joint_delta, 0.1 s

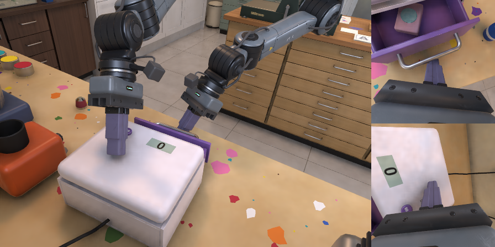R joints 39 -16 5 42 -6 -48 92, 719 -19 128, 50 34 -80, 85 -1 53, 0. L joints 0 -10 -22 79 9 -47 166, 503 -8 29, 51 -24 -82, -42 -91 0, 0. Torso joints 610. Camera 966 250 454, -71 -38 -60, -52 85 7

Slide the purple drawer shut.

R503502501487501507499500 L548501514451473504523500
